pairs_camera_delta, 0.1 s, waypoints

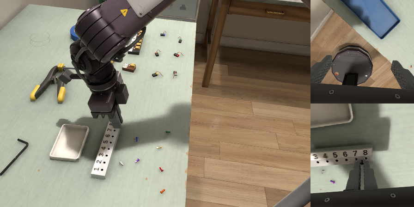R -96 46 653, 14 71 70, 14 -71 69, 6. L 44 230 222, -5 70 72, -49 -64 59, 110. Camera 545, 5 -70 -72

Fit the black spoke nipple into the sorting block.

R: position x=+0 y=-1 z=+1 grip=-1 | L: position x=+0 y=+0 z=+0 rotation rx=+0.0 ry=-0.1 rz=+0.0
